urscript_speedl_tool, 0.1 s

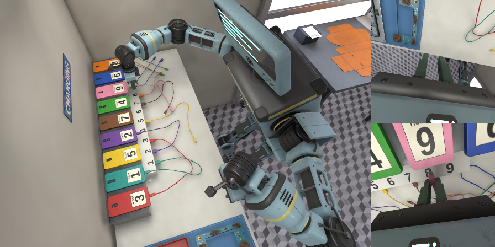R -281 897 797, -1 100 -2, -27 2 96, 11. L 143 765 201, -1 100 -2, -27 2 96, 23. Base. Camera 1857, 0 85 53, 100 0 0

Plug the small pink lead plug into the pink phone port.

speedl(in_tool([0.033, 0.031, 0.010, 0.00, 0.00, 0.00]), a=5) # right
rq_move(255) # right
speedl(in_tool([0.000, 0.000, 0.000, 0.00, 0.00, 0.00]), a=5) # left
rq_move(201) # left
set_base([0.000, 0.000, 0.00])
